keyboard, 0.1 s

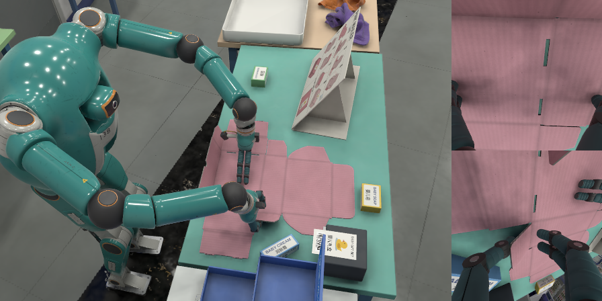R 31 1095 720, 29 89 36, 7 -39 92, 33, tips 0 -26 146, 12 24 147, -12 25 146. L 4 1143 967, 1 100 -1, 18 1 98, 126, tips 0 102 125, 12 -103 128, -12 -103 128. Base. Camera 1139, -5 75 66, 100 6 0

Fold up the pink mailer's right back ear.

R> d3 r8 w9 i1 x1
